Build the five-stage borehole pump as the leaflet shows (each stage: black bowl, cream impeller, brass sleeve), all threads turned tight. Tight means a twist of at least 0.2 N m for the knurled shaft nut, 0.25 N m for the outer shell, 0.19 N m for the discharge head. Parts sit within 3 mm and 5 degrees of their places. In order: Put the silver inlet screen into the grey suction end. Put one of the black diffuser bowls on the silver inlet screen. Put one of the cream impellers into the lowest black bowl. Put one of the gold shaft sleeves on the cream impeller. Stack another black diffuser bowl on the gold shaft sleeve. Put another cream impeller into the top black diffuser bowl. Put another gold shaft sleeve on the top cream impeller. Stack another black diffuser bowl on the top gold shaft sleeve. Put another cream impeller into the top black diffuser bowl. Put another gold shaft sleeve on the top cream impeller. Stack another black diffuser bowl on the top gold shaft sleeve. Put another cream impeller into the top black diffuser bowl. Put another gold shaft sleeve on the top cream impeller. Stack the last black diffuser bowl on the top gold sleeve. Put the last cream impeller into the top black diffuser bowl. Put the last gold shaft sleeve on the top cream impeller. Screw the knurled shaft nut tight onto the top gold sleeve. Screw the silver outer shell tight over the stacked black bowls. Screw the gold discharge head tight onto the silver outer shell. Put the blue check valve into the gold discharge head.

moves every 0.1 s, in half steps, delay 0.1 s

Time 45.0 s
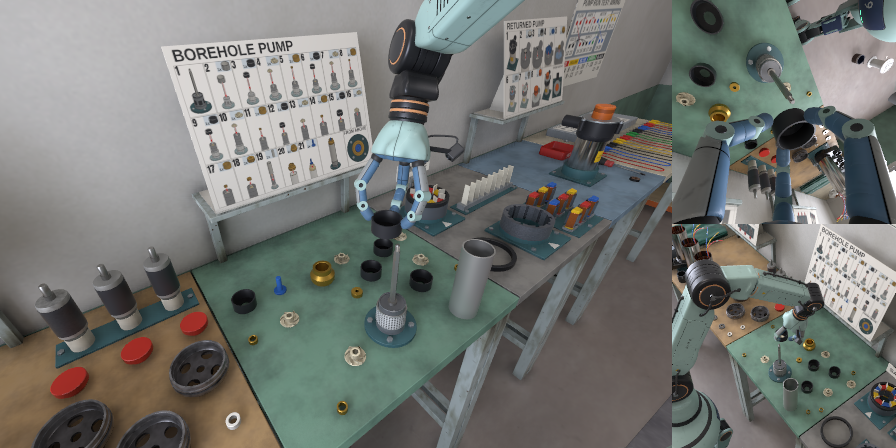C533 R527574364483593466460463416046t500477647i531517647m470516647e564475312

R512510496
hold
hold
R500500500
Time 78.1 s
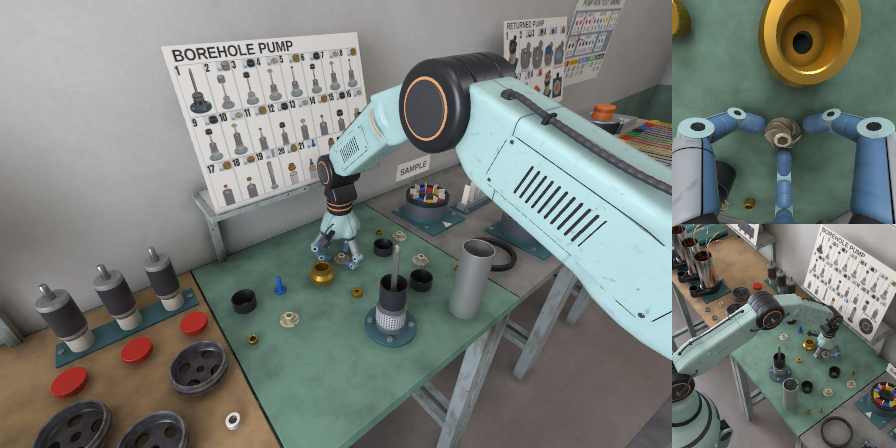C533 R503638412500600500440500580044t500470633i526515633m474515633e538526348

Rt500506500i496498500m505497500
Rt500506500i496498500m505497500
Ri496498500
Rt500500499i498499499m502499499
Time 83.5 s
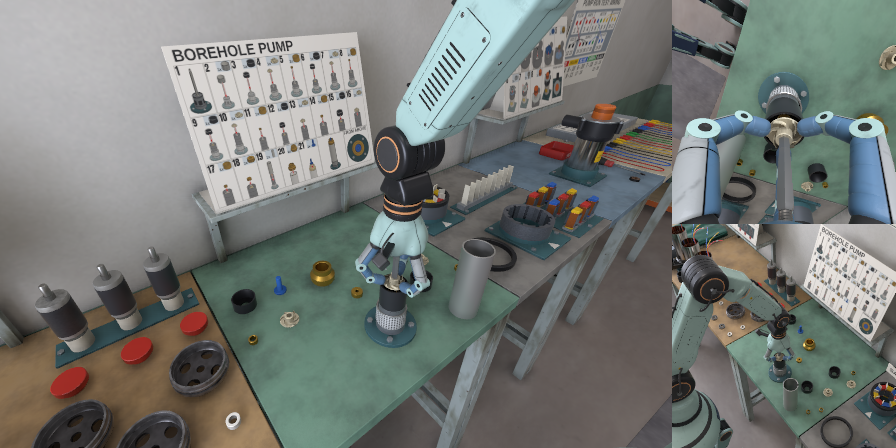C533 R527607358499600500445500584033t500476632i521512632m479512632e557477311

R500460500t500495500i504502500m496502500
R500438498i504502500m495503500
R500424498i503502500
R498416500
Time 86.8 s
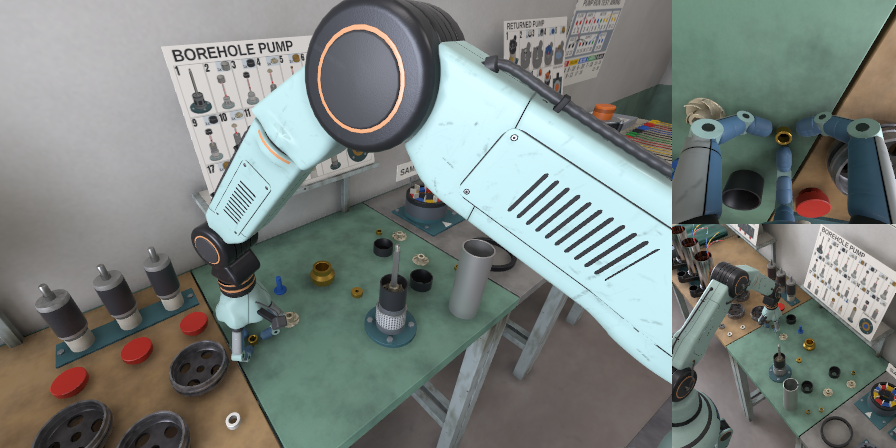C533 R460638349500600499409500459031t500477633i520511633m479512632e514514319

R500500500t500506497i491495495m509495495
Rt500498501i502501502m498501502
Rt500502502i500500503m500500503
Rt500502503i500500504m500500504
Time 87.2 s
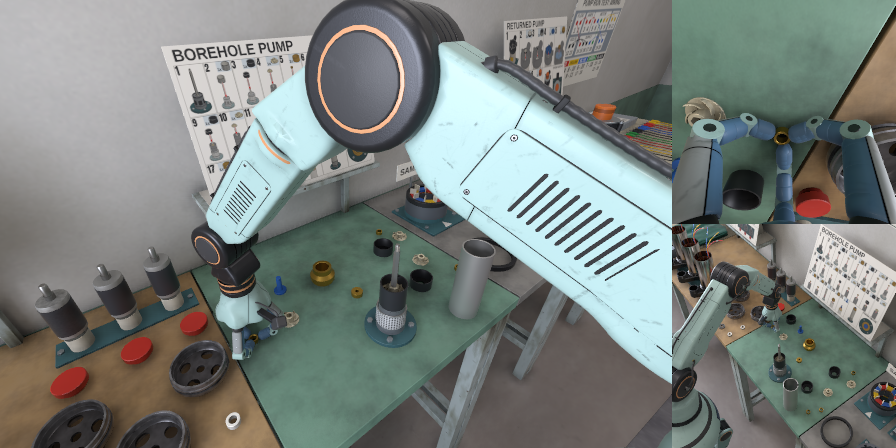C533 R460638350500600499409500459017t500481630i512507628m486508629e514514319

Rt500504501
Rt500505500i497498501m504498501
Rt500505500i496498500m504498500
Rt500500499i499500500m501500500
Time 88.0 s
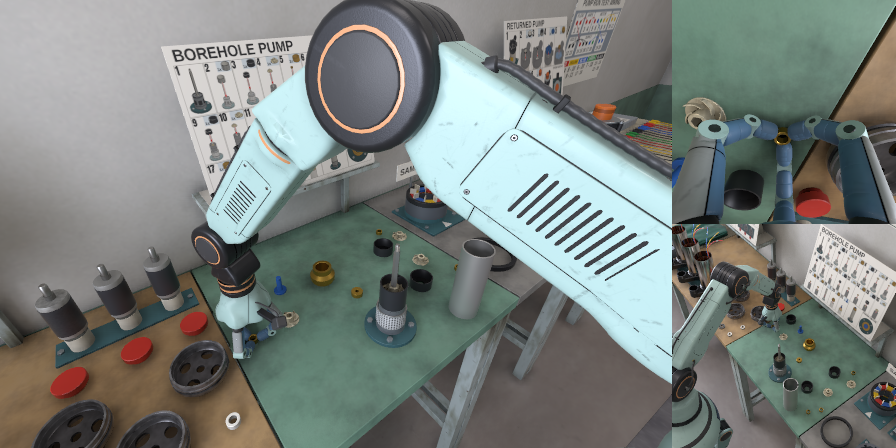C533 R460638350500600499409500459014t500484632i512506632m487508632e514514319

hold
hold
R500482500
R504464502
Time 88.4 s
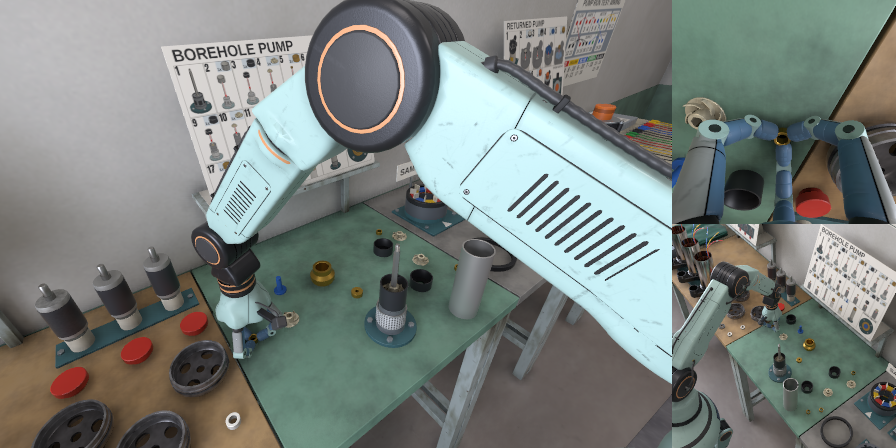C533 R460637350500600499409500459013t500484632i511506632m487507632e514514319

R514446502
R528432504
R544424505
R558420507
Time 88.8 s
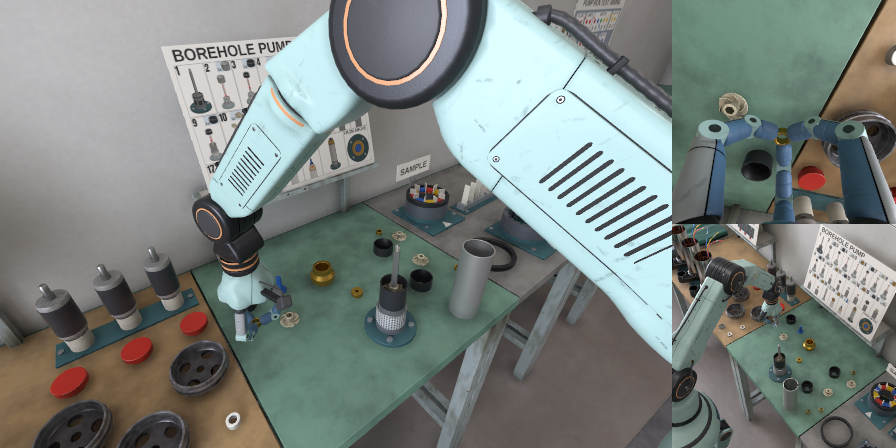C533 R465622350500600500409499459013t500484632i511506632m487507632e522502316

R568424509
R574428511
R576432511
R578434511
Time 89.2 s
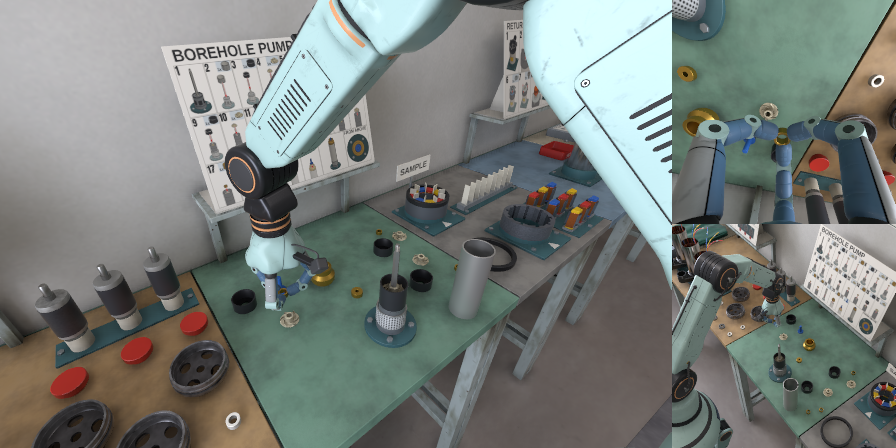C533 R479608352499600500409499458013t500484632i511506632m487507632e532490314

R582438511
R584442511
R584444511
R586446511
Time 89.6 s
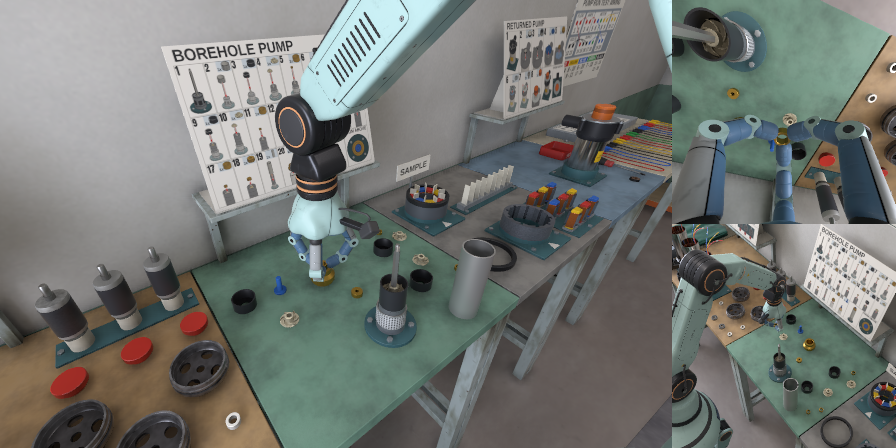C533 R497594355499600500409499458013t500484632i511506632m487507632e547479308

R590450511
R588454513
R582464511
R570478509
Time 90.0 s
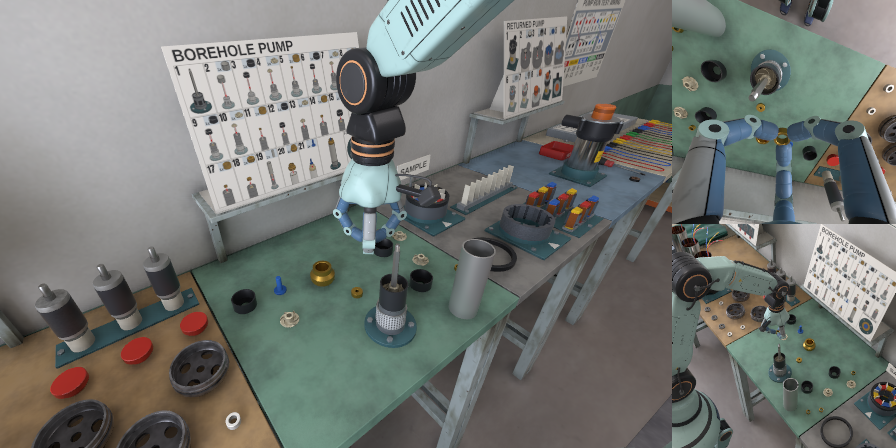C533 R517583357499600500409499458013t500484632i511506632m487507632e560472301

R552494509
R532506505
R514506504
hold
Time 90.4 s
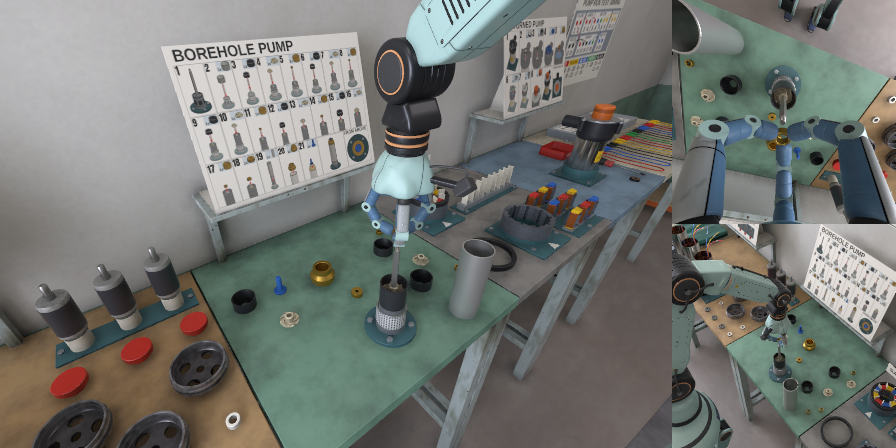C533 R527582359499600499409499458013t500484632i511506632m487507632e565470298

hold
R500500500
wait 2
R500514498
R500526496498500500500
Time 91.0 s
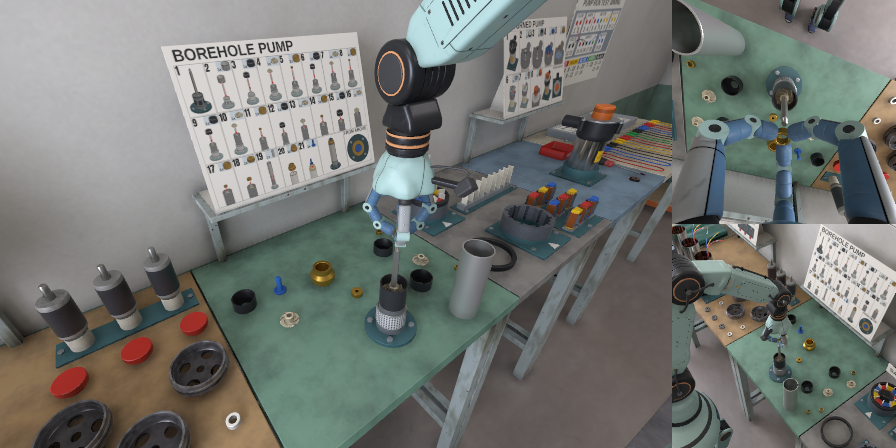C533 R527582359500600500409499458013t500484632i511506632m487507632e565470298

R498530496i495496496m506497497
R498526500
R500526500
R502528500
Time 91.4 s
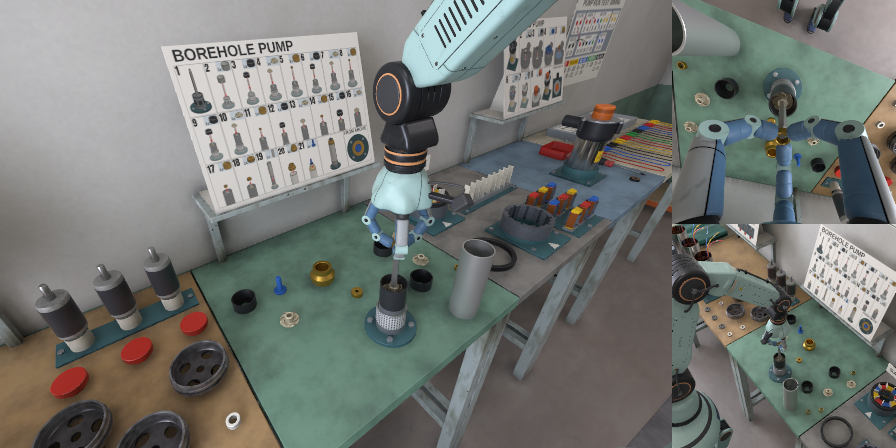C533 R527589358500600499409499459013t500484632i511506632m487507632e563471301

R500542500
R500556500
R500560500
R500554500
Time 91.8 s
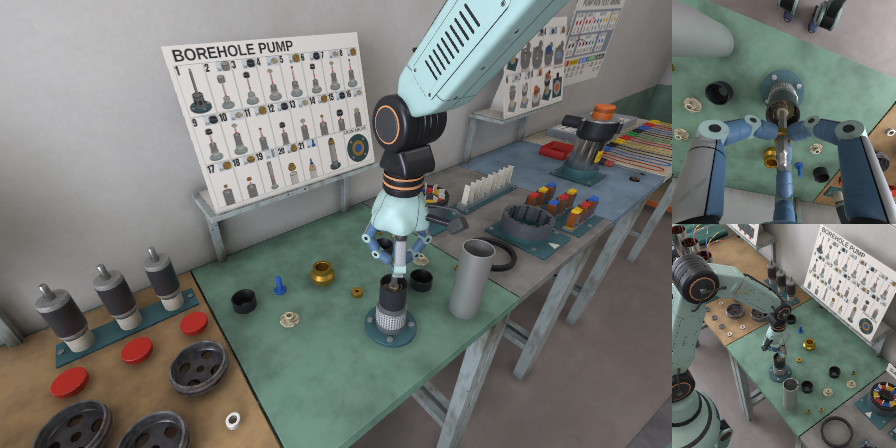C533 R527601358500600498409499459013t500484632i511506632m487507632e559475308

R500542500
R498528500
R500514500
hold
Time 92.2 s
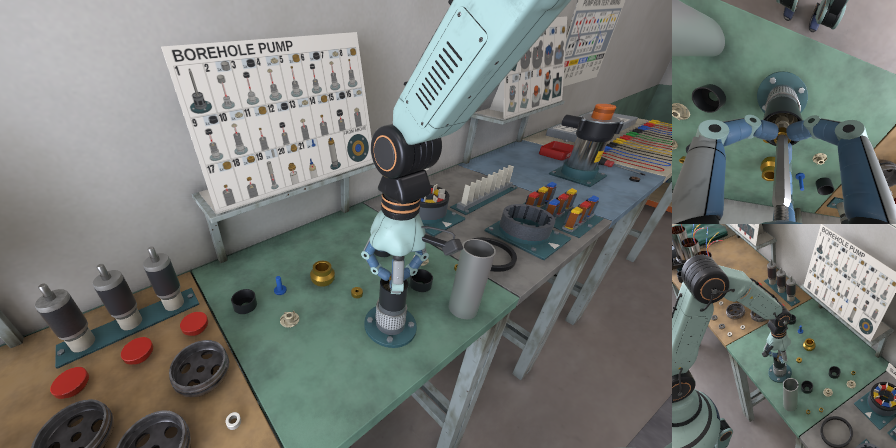C533 R527607358500600499409499459013t500484632i511506632m487507632e556477311

hold
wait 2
R500498500t500503498i497498498m503498498
R500492500t500500499i499500500m501500500
R500478500t500498500i502501500m498501500
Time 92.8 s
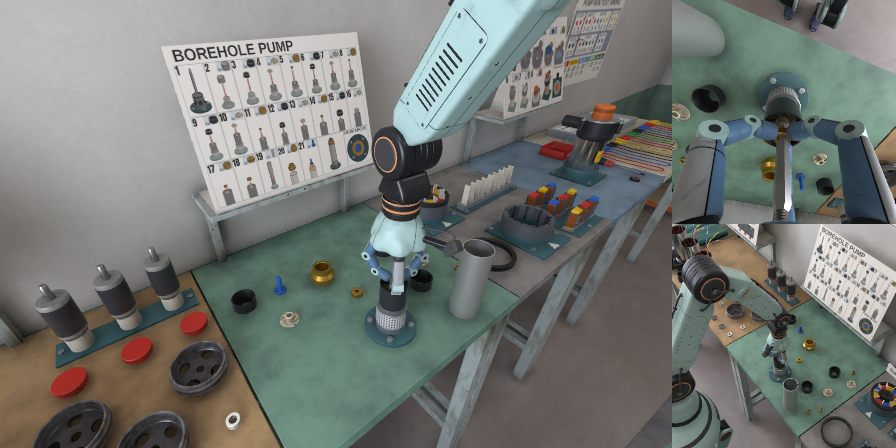C533 R527607358500600499409499459014t500484632i512506632m487508632e557477311

R500462500t500496500i504502500m496502500
R500444500t500490501i511506500m491505500
R500426500t500484504i521513508m481511508
R500422500t500482511i521513513m480512513
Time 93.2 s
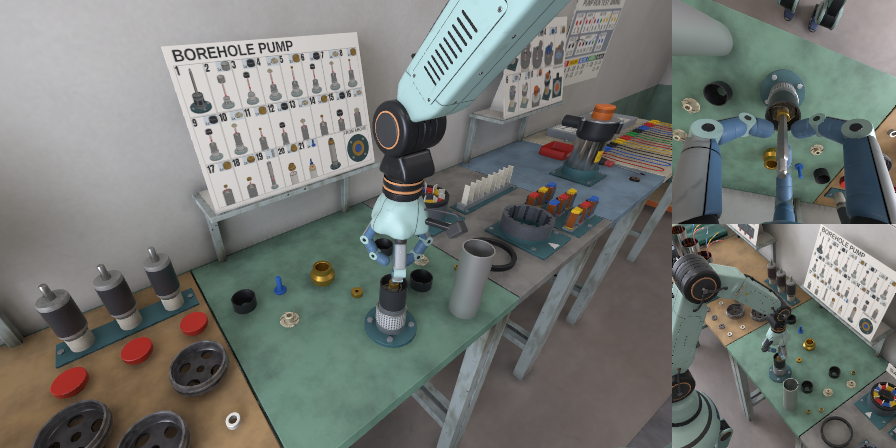C533 R527597358500600499409499459028t500476633i519510632m481511633e560474307

R500424504t500485511m485509511
R502446528t500491508
R503474556
R503502582
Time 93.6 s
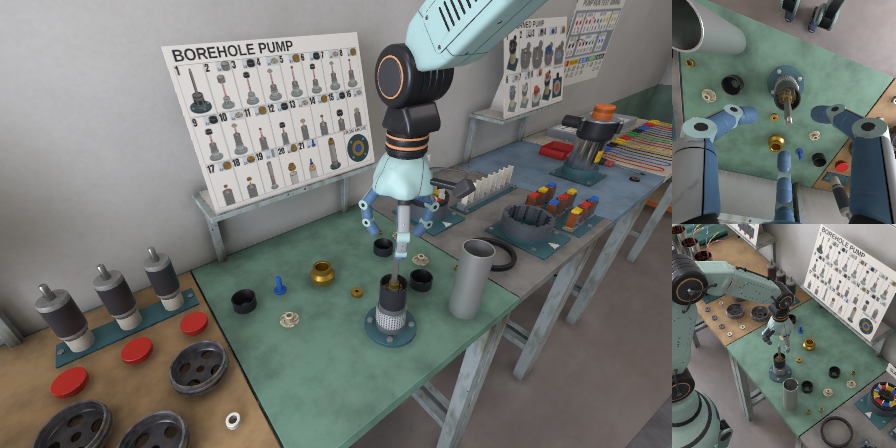C533 R527583362499600499409499459068t500459645i537521645m463522645e564470300

R504524594
R504536596t500499500i499500501
R506552600t500499500i483491501
R506564604t500499500i464482503
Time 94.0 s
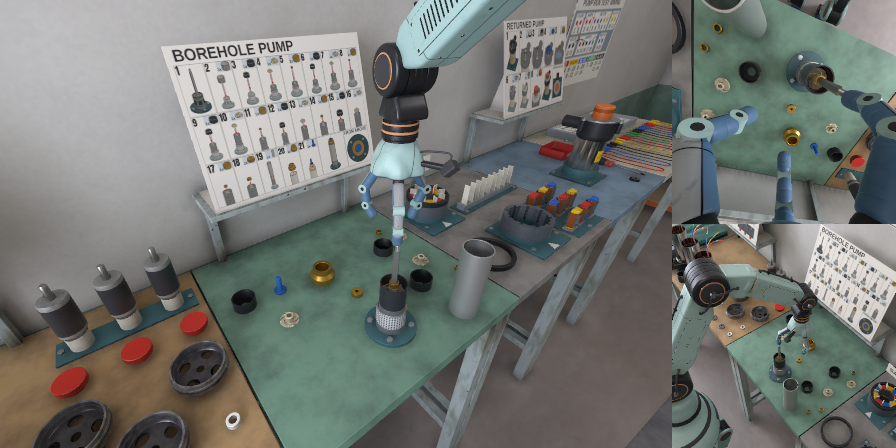C533 R528586380499600495409497458096t500458645i573540640m463522645e560477314

R506576602512500498500i460479503
R503560588i490495500
R503560580i502501500
R503566578
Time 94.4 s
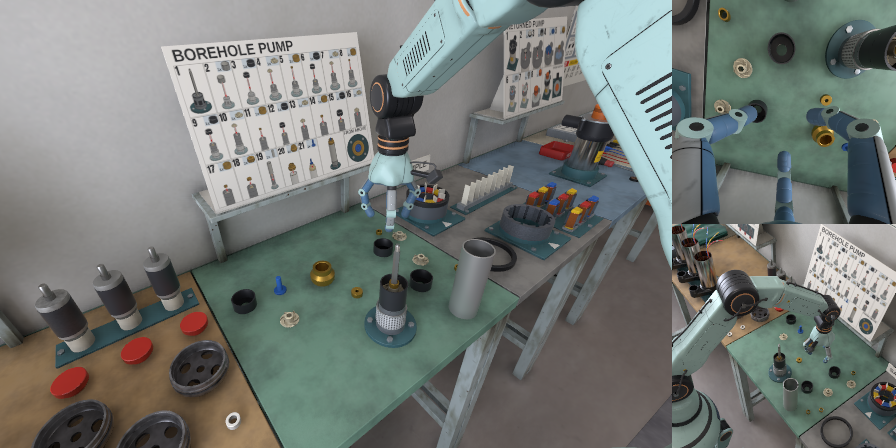C533 R529600402500600498409499458066t500457645i533519645m463522645e556490331

R503572574
R503570558
R501566542
R500554526
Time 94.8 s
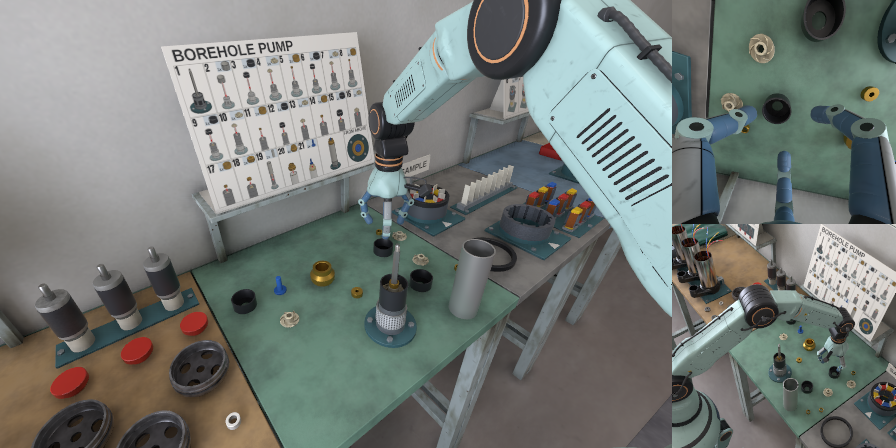C533 R530615416500600498409499458069t500457645i537521645m463522645e554506344

R500540512
R500522504
hold
hold
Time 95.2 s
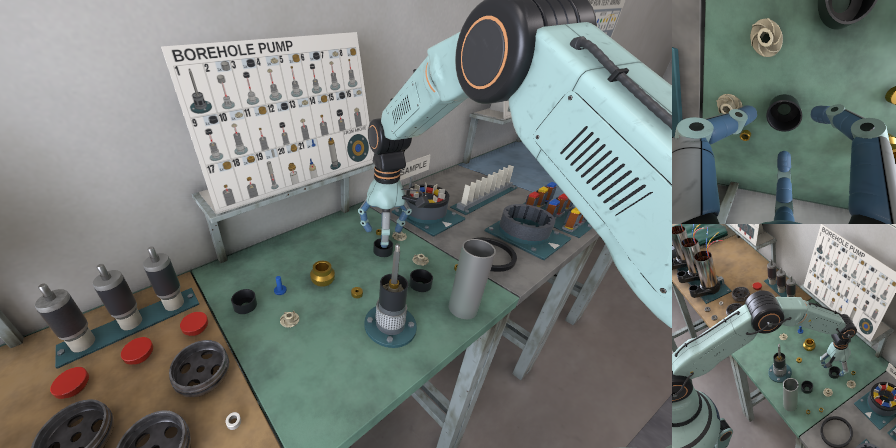C533 R530622419500600499409500458069t500457645i537521645m463522645e553513349

hold
hold
R500520500
R500540500
R500542500
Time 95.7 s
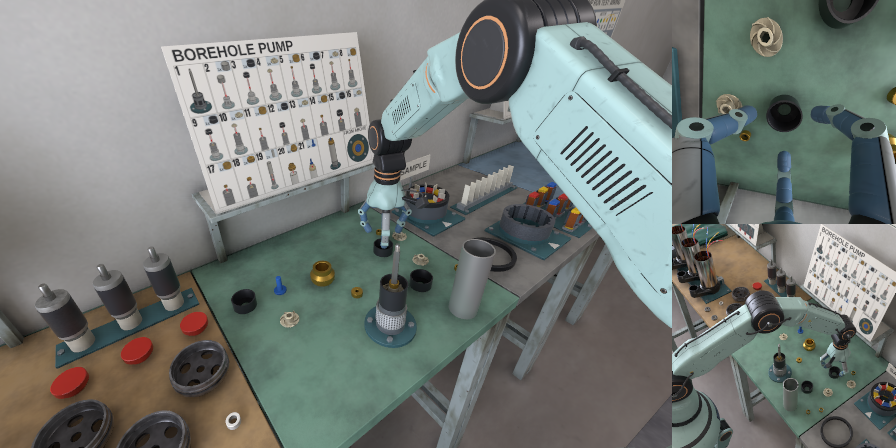C533 R530624418500600500409500458069t500457645i537521645m463522645e553513349

R500530500
R500516498
hold
hold
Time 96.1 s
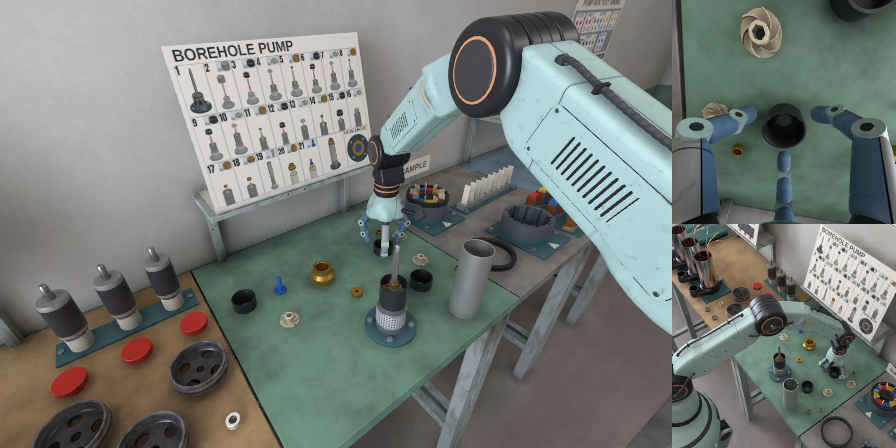C533 R530631418500600499409500458069t500457645i537521645m463522645e552517351

Rt500508501i491495501m509494501
Rt500511501
hold
hold
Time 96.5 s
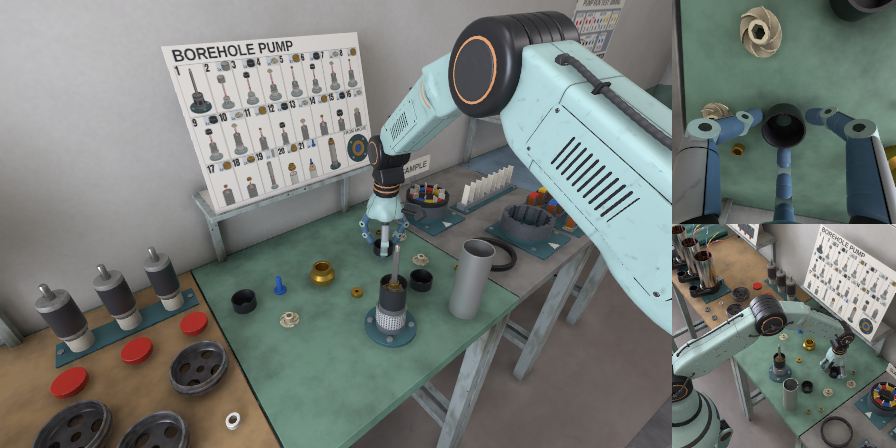C533 R530631418500600500409500458053t500466646i530517646m470517646e552517351

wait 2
Ri499499501
Ri498498501
Rt500502501i497497501
hold
Rm502500501
Ri497498498
R500498500t500502499i498498497m503500501
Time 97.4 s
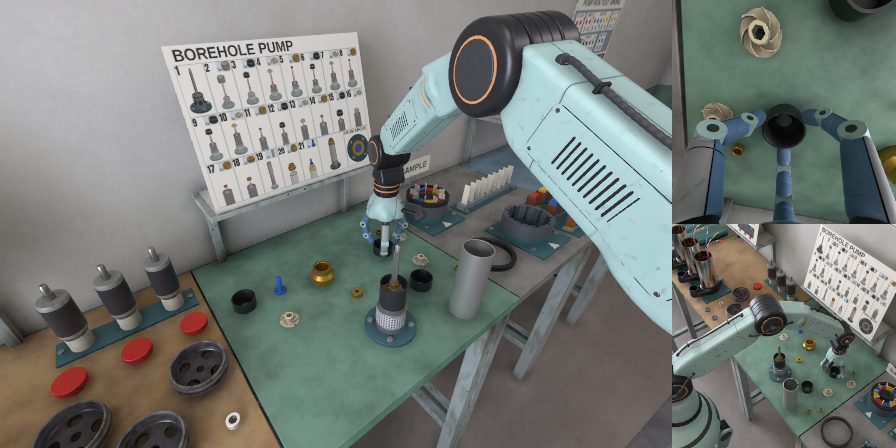C533 R530630418500600500409500458048t500468648i528516648m471516647e552517351

R500484500t500502498i500499497m504499500
R500464494t500501497i500500497m504499499
R500446478t500501497m504498498
R497434462
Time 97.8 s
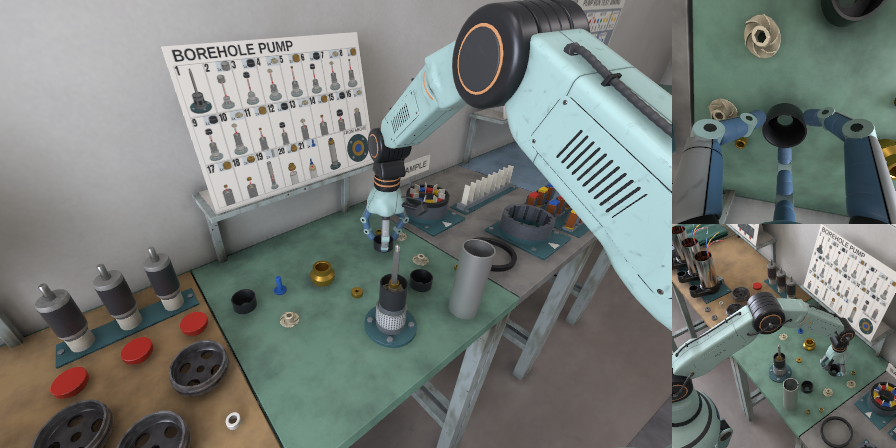C533 R530625417500600500409500458048t500468646i529516645m473517647e553514349

R497424446
R497420432
R495422426
R495424424
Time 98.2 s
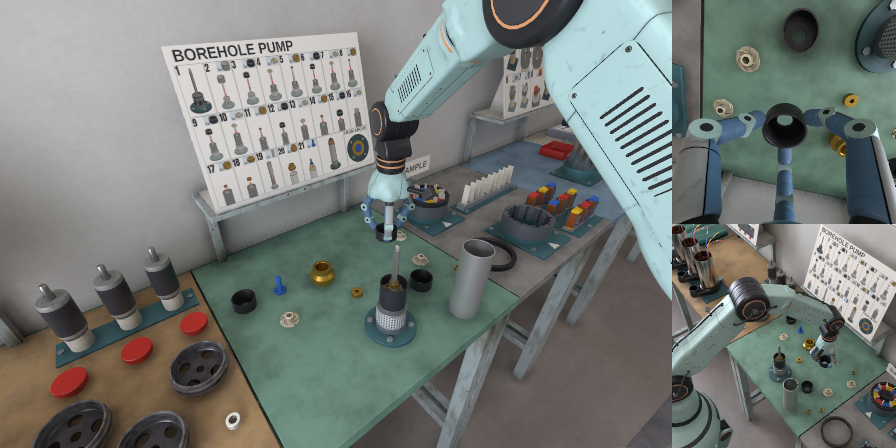C533 R529608405500600500409500458048t500468644i529516644m474516647e554498339

R497424422
R497426420
R495430420
R495430418
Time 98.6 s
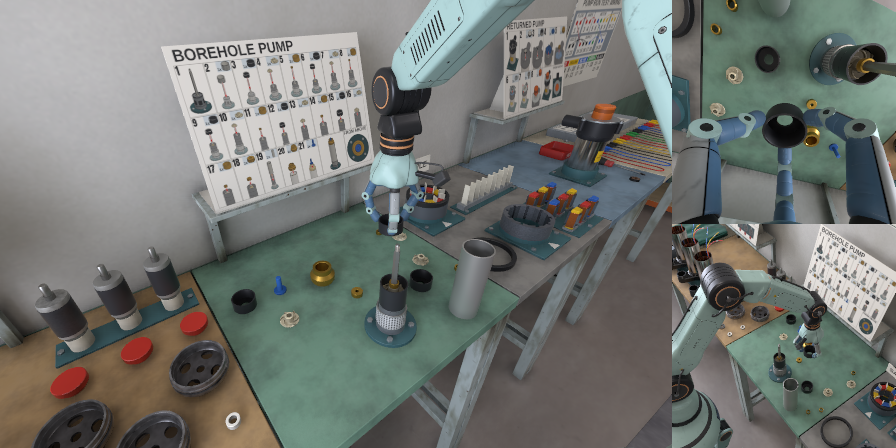C533 R529592387500600501409500458048t500468644i529516644m474516647e557483322

R497434416
R495436414
R495446420
R497460430
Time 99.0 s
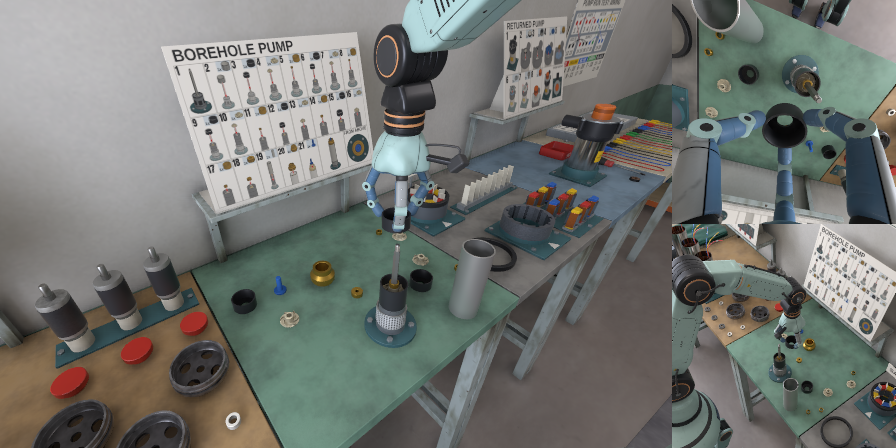C533 R527576367500600501409500458048t500468644i529516644m474516647e565470300

R497480448
R497498466
R498504482
hold
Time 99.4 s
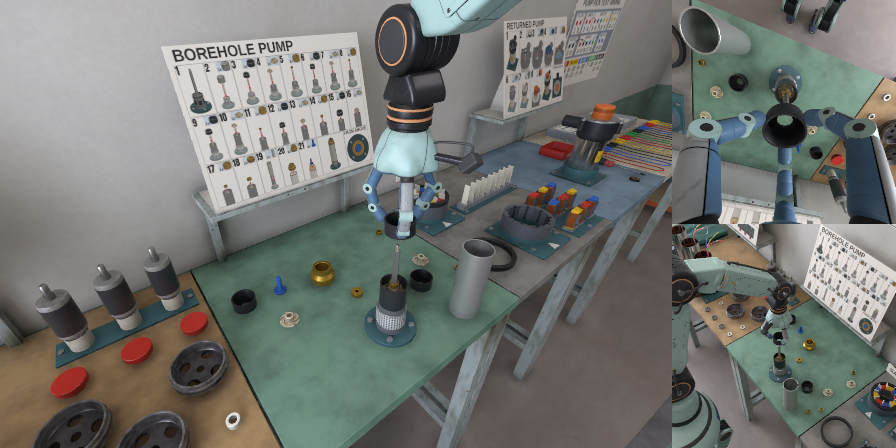C533 R527574359500600500409500458048t500468644i529516644m474516647e567468295

hold
hold
hold
R500522500504500504500
R498548500508500508500
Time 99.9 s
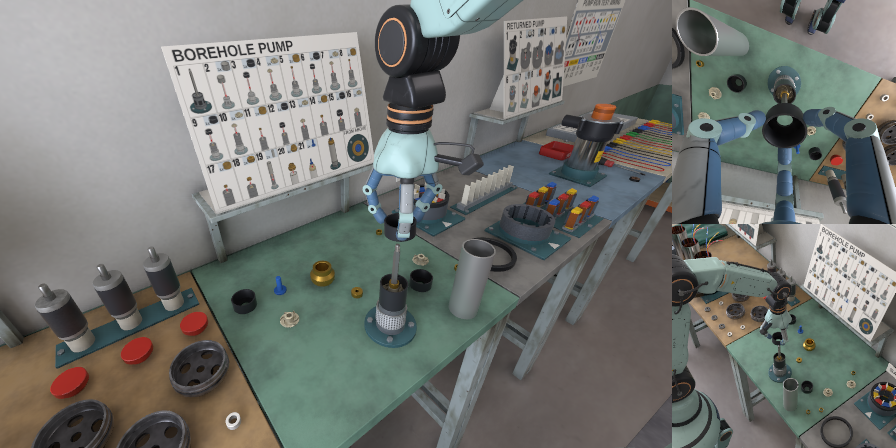C533 R527575359500600500409500458048t500468644i529516644m474516647e567468294

R500570500506500506500
R500582500
R500582500500500502500
R500574500
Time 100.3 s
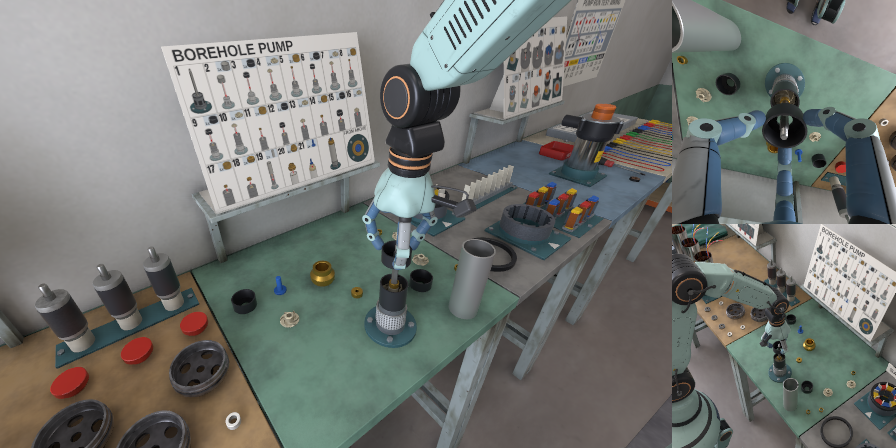C533 R527591359496600503409498458048t500468644i529516644m474516647e564470299

R500556500
R500538500
R500518500
hold
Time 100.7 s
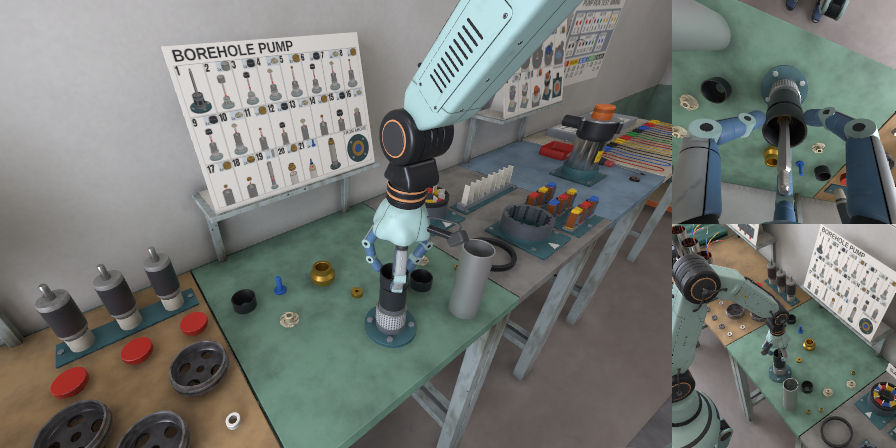C533 R527602359496600503409497458048t500468644i529516644m474516647e560474307

hold
Rt500490500i509505500m490506500
Rt500482500i512507500m488507500
Ri513507500m487507500
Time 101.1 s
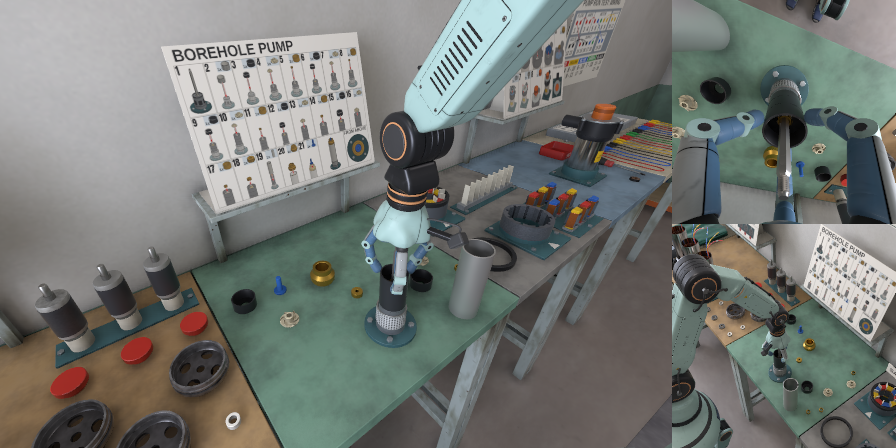C533 R527602359496600503409497458057t500463645i533518644m470518646e560474307

Rt500495501i506504501m492504500
Rt500502501i501501501m497501500
Rt500503502i498499502
hold
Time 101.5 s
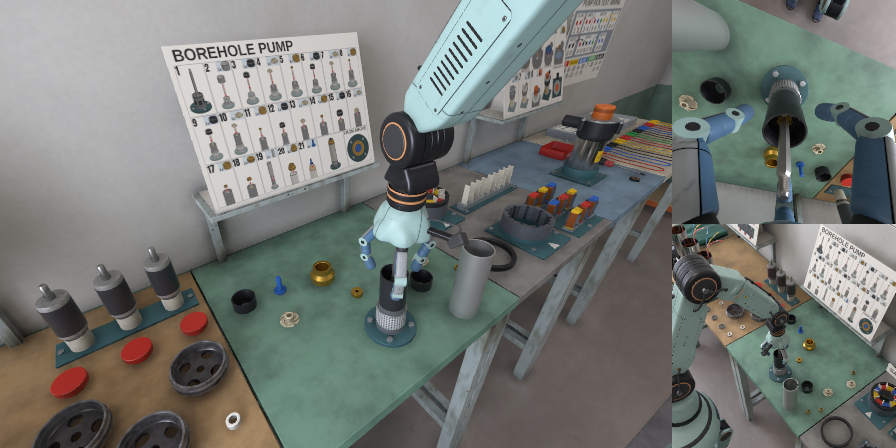C533 R527602359496600503409497458077t500454645i541523645m461523646e560474307

hold
hold
R500472500t500505495i495498495m505497495
R500442500t500510492i489494488m510494489
R500420498t500512487i489494487m510494487
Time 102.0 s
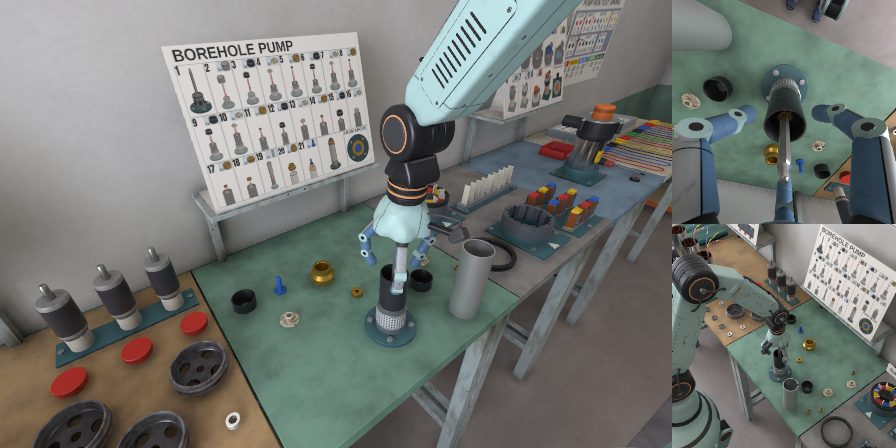C533 R527598359496600503409497458068t500458644i536521644m464521644e560473306

R498414498t500510494i496498499m504497499
R478430502500498498500t500509497i490494498m511493497
R454460505500496498500t500498501i499500497m501499497
R430500507498494498500t500496499i500500495
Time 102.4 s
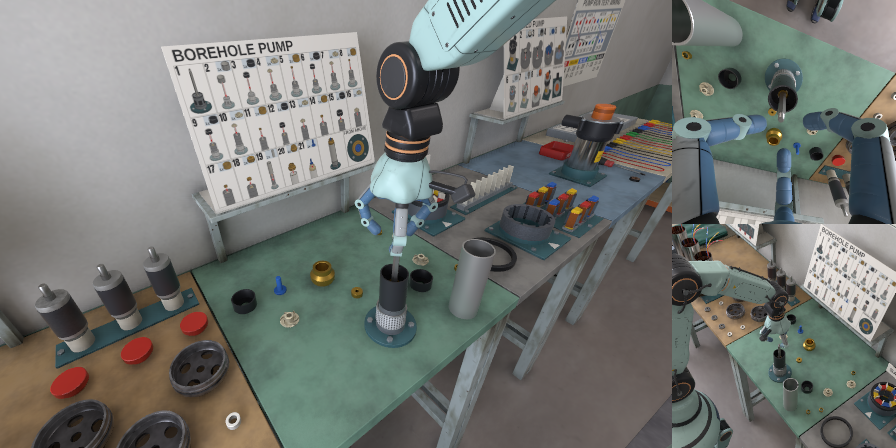C533 R522581359496600504410498457040t500471636i524514635m476514635e565469297

R416534507498492498500t500497496
R412552507498490500500t500500497
R416558507498488500500
R420564507498488500500
